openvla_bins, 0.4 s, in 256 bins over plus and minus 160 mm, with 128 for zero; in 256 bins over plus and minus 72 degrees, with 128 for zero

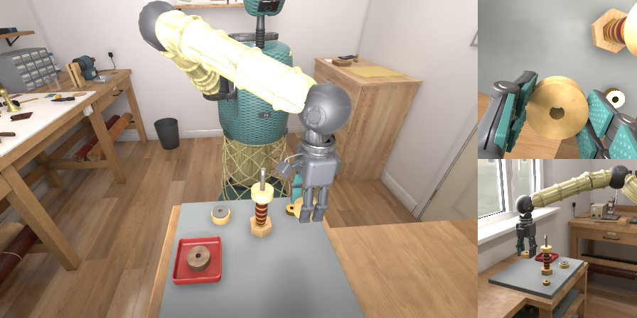R 155 106 517, 4 83 55, -10 -55 83, 51. Camera 549, -2 -83 -56

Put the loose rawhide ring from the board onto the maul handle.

101 64 100 128 128 128 94
